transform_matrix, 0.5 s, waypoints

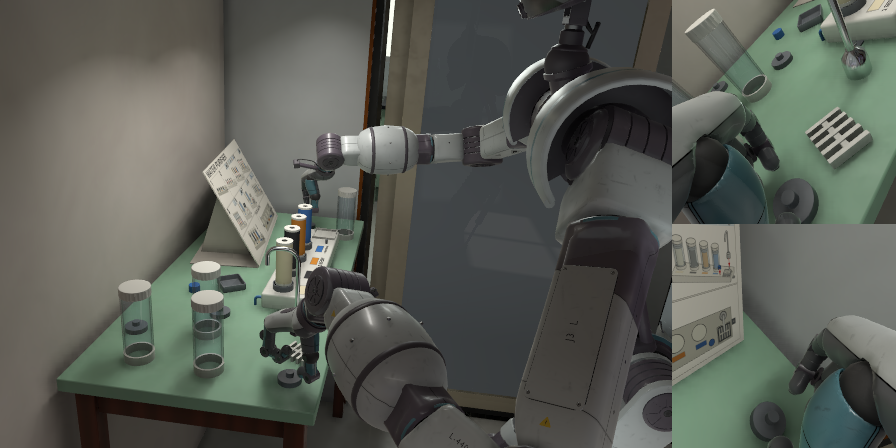R 671 -669 75, 2 -2 -100, 43 -90 3, 29, tips 24 24 133, 24 92 135, 9 54 93. L 531 137 26, 4 -2 -100, -86 50 -4, 29, tips 24 -24 133, 25 -92 135, 9 -54 93. Base. Camera 315 1028 663, 15 -93 -34, -98 -18 6
right matrix: 0.903 0.429 0.023 0.671 0.429 -0.903 -0.022 -0.669 0.011 0.030 -0.999 0.075; gripper: 0.029; thumb: 0.024 0.024 0.133; index: 0.024 0.092 0.135; middle: 0.009 0.054 0.093
left matrix: -0.502 -0.864 0.036 0.531 -0.865 0.502 -0.018 0.137 -0.003 -0.040 -0.999 0.026; gripper: 0.029; thumb: 0.024 -0.024 0.133; index: 0.025 -0.092 0.135; middle: 0.009 -0.054 0.093
base: 0.000 0.000 0.000

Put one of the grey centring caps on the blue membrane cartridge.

right matrix: 0.967 0.255 0.014 0.675 0.255 -0.966 -0.033 -0.700 0.005 0.036 -0.999 0.027
left matrix: -0.502 -0.864 0.036 0.531 -0.865 0.502 -0.019 0.137 -0.002 -0.041 -0.999 0.026; index: 0.025 -0.092 0.134
